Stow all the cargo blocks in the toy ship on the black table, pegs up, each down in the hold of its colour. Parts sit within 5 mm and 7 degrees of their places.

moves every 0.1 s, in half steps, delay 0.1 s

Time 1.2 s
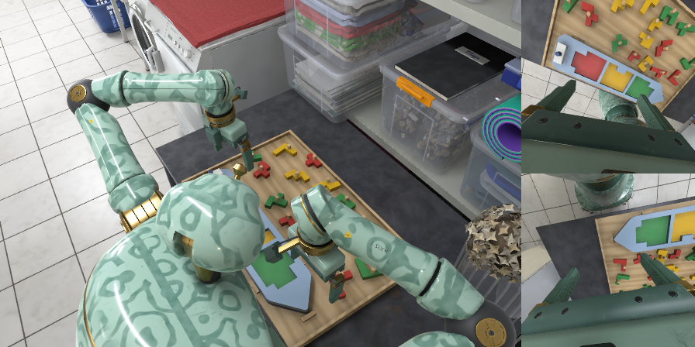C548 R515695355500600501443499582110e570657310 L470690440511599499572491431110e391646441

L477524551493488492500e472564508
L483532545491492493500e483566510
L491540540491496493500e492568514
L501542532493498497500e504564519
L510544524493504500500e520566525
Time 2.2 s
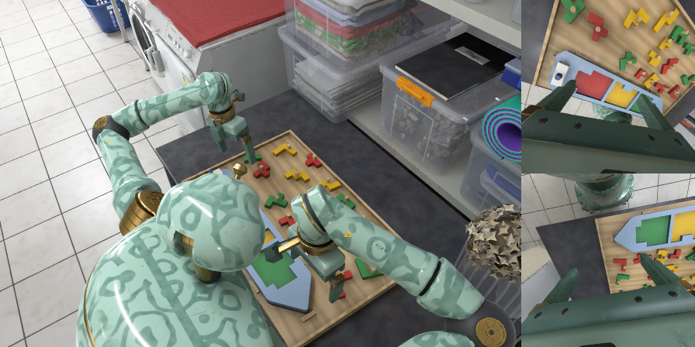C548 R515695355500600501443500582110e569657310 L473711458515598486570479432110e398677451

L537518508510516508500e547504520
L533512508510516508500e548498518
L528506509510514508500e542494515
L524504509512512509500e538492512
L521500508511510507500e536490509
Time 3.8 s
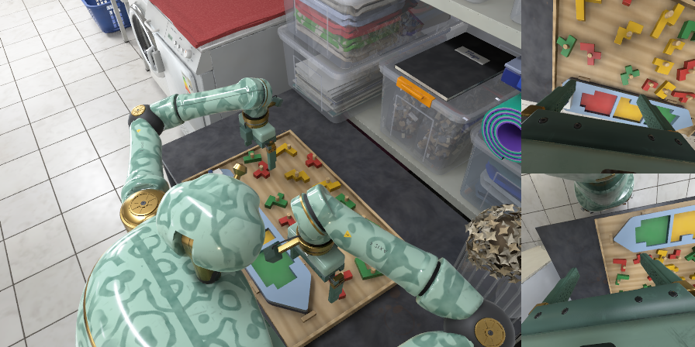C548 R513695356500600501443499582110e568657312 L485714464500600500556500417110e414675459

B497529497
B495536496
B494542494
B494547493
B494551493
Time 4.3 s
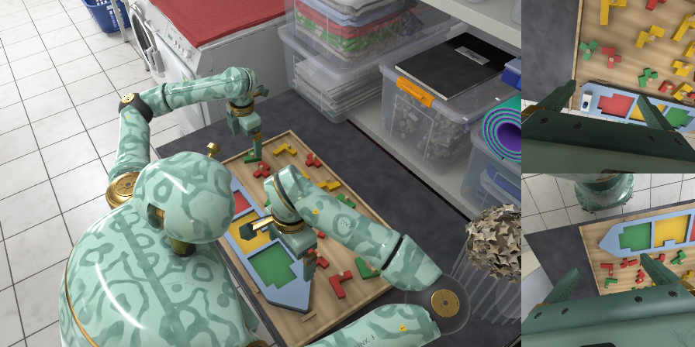C548 R500695371500600501445499583110e554657325 L474714479500600500555500416110e403675475

B494552494
B493553493
B493552493
B494548494
B495544494
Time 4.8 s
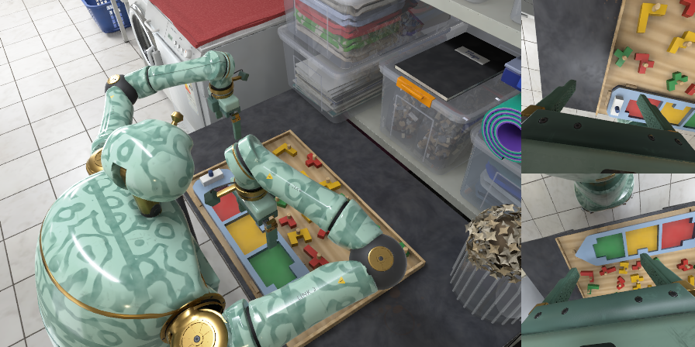C548 R483695391500600500447500585110e536657344 L459715499500600500552500415110e388675497

B496538495
B496532496
B497524497
B498514498
B499506499
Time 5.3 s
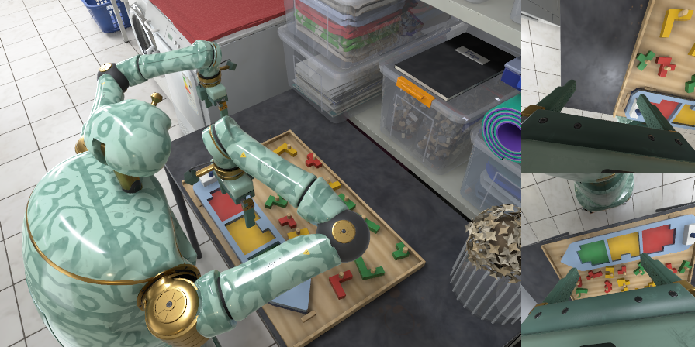C548 R474695402500600500448500585110e526657354 L451715511500600500551500414110e381675510

hold
hold
hold
E498500
E481504
E452509
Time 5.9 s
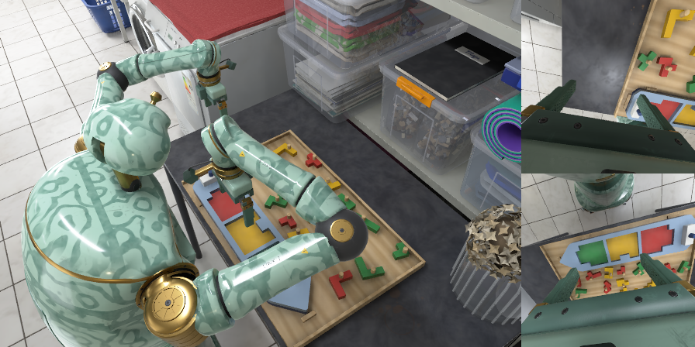C548 R474695402500600501448500585110e526657354 L451715511500600500551500414110e381675510

E424515
E412517
E422515
E450509
hold
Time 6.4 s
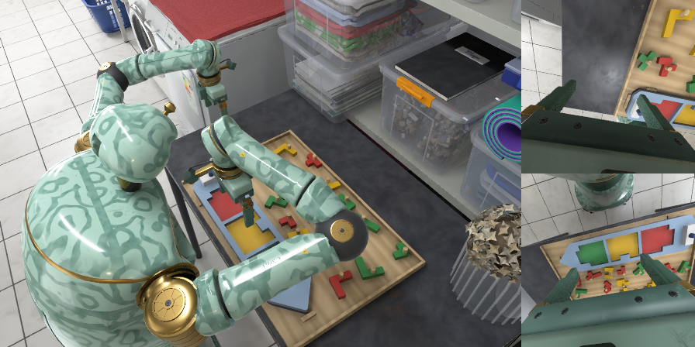C548 R474695402500600501448499585110e526657354 L451715511500600500551500414110e381675510

hold
hold
hold
hold
hold
R511504502
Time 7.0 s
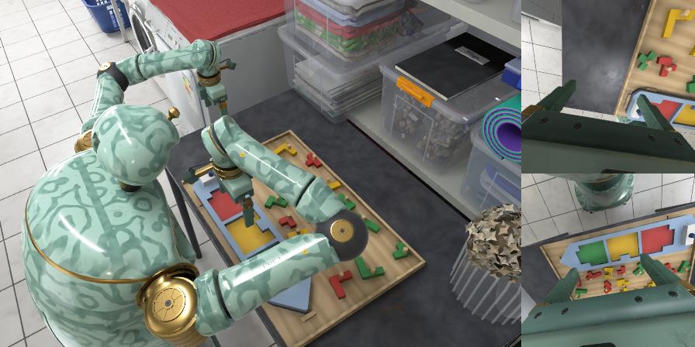C548 R474695402500600501448499585110e526657354 L451715511500600500551500414110e381675510

R527512506500504500490
R548524514500512500500
R565532519500520500486
R577538522500530500500
R582540522501536498486
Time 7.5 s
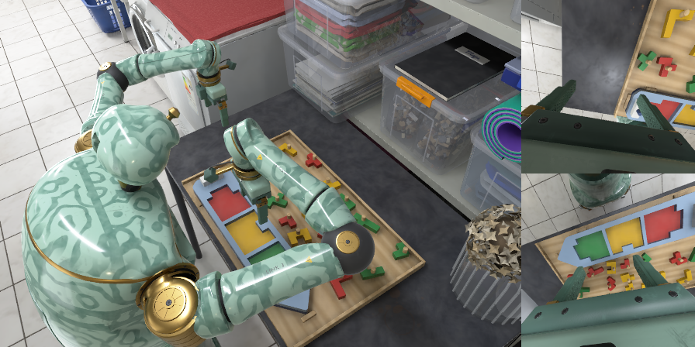C548 R488702406499600500461500592086e529661347 L451715511500600500551500414110e381675510

R584540523501538498500
R582540522501538498485e508530482
R584540523501538498500e506532490
R582540522501538498486
R583540525501540498500
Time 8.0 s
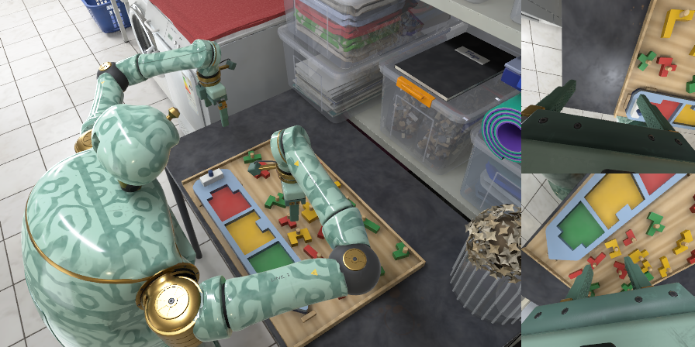C548 R511713412500600500497500600043e530669343 L451715511500600500551500414110e381675510

R581540524501540498485
R581540524501538498500
R583538525501538498500
R583540525501538498500
R583540525501538498500
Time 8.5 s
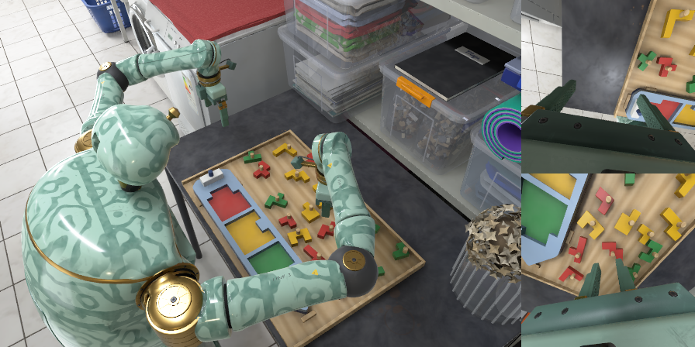C548 R534725419499600500533500594028e530675347 L451715511500600500551500414110e381675510

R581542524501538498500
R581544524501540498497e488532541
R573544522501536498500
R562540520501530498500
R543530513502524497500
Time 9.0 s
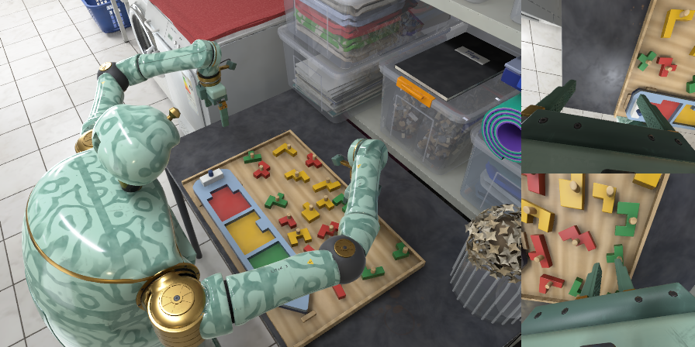C548 R555737425499600500562501578025e526682358 L452715511500600500551500414110e381675510

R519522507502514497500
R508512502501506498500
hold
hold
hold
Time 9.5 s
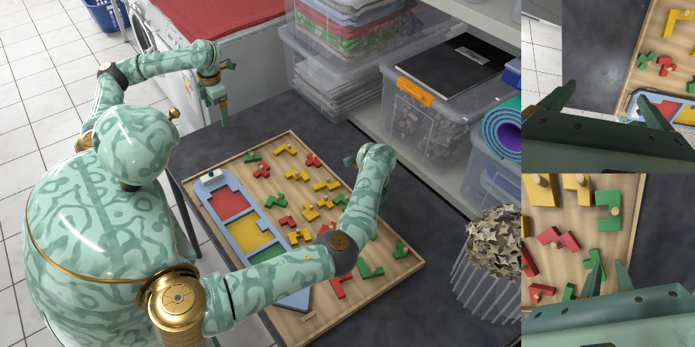C548 R558740425500600500567500574025e525683360 L451715511500600500551500414110e381675510

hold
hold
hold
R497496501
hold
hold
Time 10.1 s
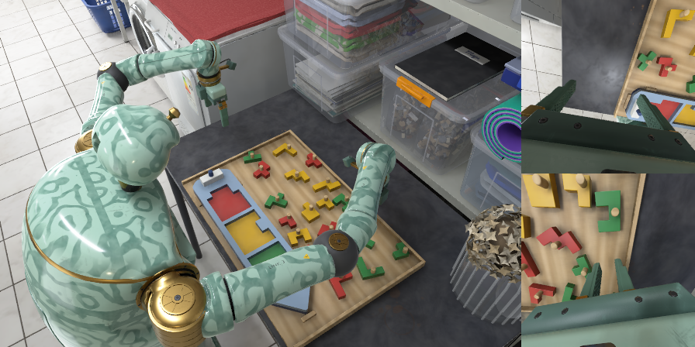C548 R557740426500600500567500574025e525683360 L451715511500600500551500414110e381675510

hold
R494498490
R488496477500498500500
R479496456500494500500
R473498443500492500500
R476502449500492500500
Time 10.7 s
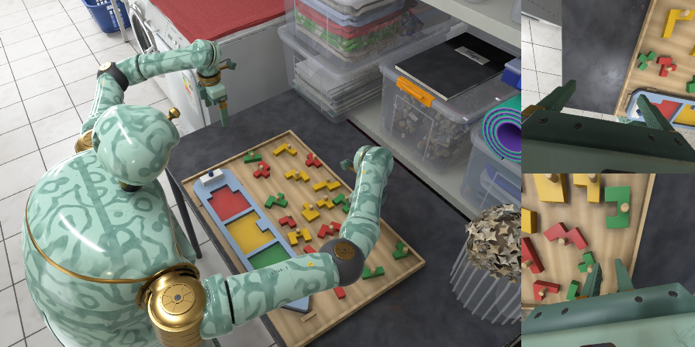C548 R554739419500600501565499576025e529684348 L452715511500600500551500414110e381675510

R482504467499494502500
R491502483
hold
R498498499
hold
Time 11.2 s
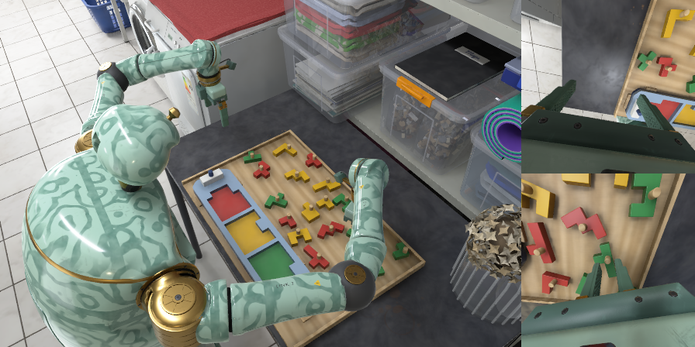C548 R551740413500600500562500578025e530684343 L451715511500600500551500414110e381675510

hold
R501512498
R503524499
R501528498
R500524500
R498518499
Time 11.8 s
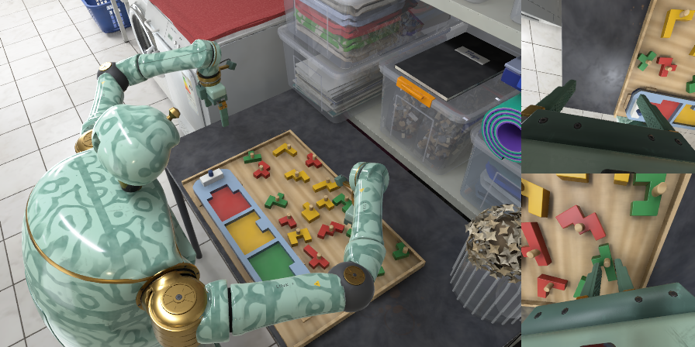C548 R552745413500600500562500578025e530687344 L452715511500600500551500414110e381675510

R498512499
R500506500
R500502500
hold
R498500499500500500475
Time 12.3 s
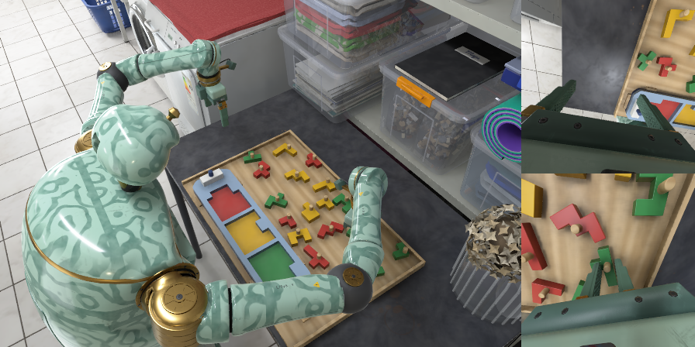C548 R552747413500600500562500578025e530688344 L451715511500600500551500414110e381675510

hold
hold
hold
R499498497
R499486497
R498466499
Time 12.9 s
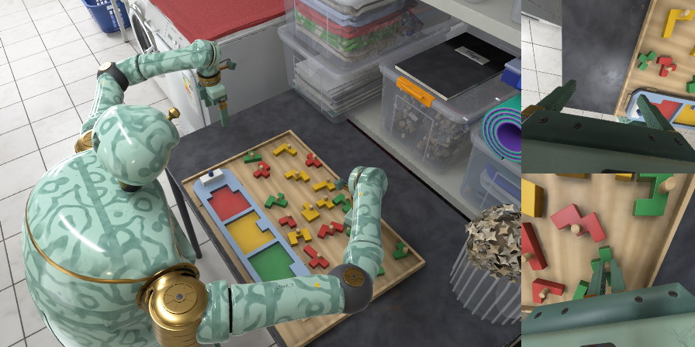C548 R552746413500600500562500578010e530688344 L452715511500600500551500414110e381675510

R488438497500502500500e505474491
R471422495500504500500
R439438485500512500500
R408468479500518500500
R392488474499520502500
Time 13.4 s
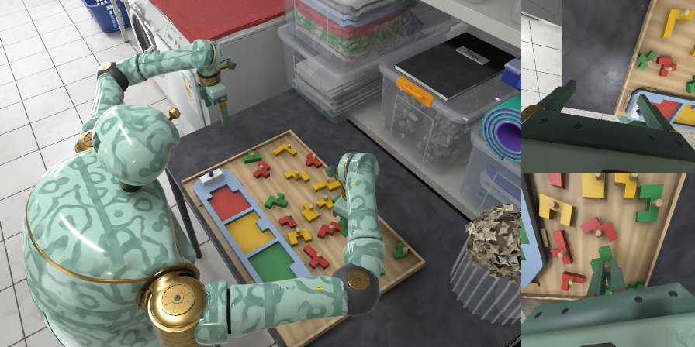C548 R539732410501600501568499573010e531682338 L451715511500600500551500414110e381675510

R388496474499522502500
R387498476499522502500e497526489
R387500476499522502500
R391504476499520502500
R402510478499518502500
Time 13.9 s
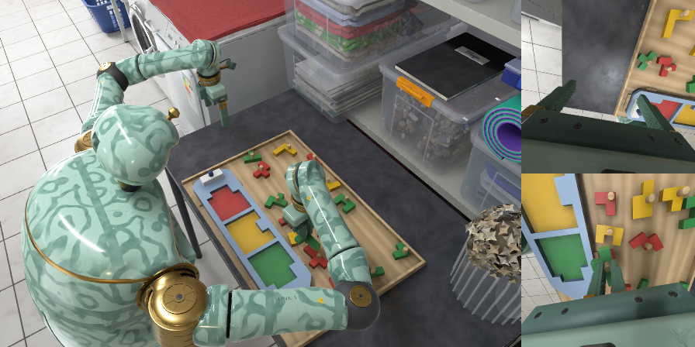C548 R509732404501600501582499558010e531687335 L451715511500600500551500414110e381674510

R428514484499514502500
R457516491499510502500
R480510495
hold
R498500499
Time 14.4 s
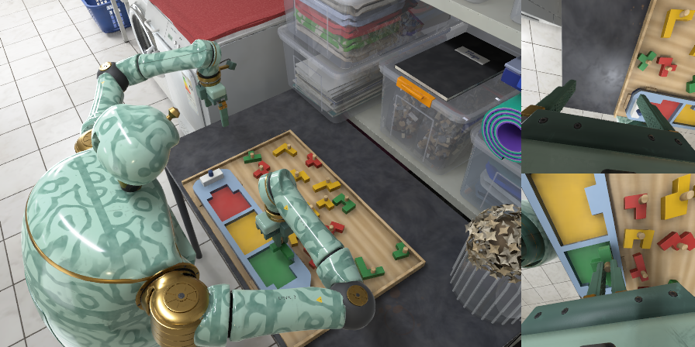C548 R499735402500600500586500551010e530691337 L452715511500600500551500414110e381675510

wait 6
R499500497
hold
hold
hold
R500516500
R500532500500498500500
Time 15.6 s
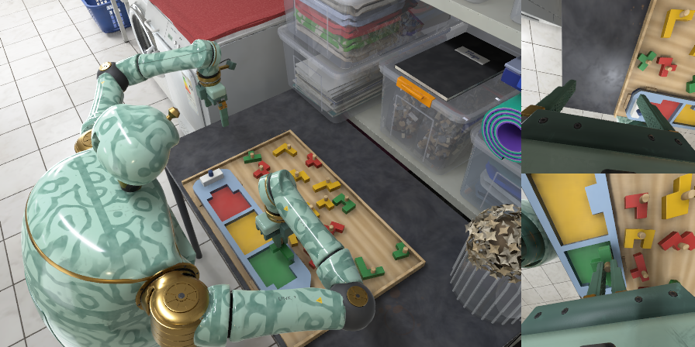C548 R499735402500600500586500552010e530692337 L451715511500600500551500414110e381674510

R501534498
R500528500
R498524499
R498520499
R500510500
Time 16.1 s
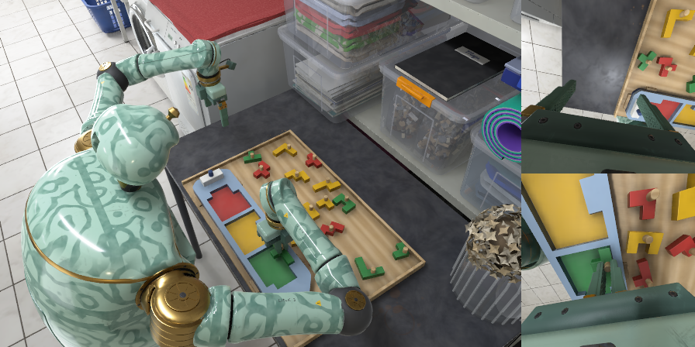C548 R499744402500600500585500552010e529696336 L451715511500600500551500414110e381674510

hold
R500504500500500500500
hold
R500504500500500500510
R500504500500500500509
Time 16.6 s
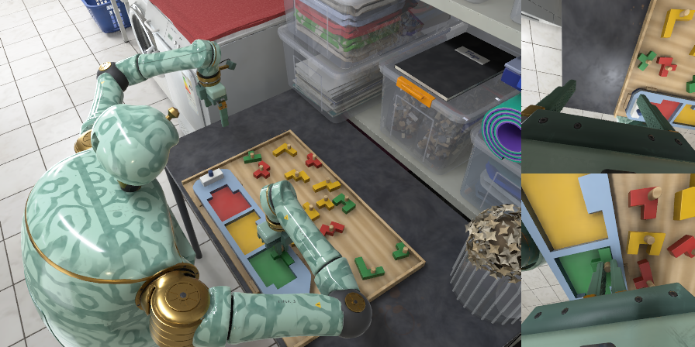C548 R499744402500600500585500552021e529696336 L451715511500600500551500414110e381675510

R500502500
R500494500
R501480498
R512464495e506484494
R531456490500502500507
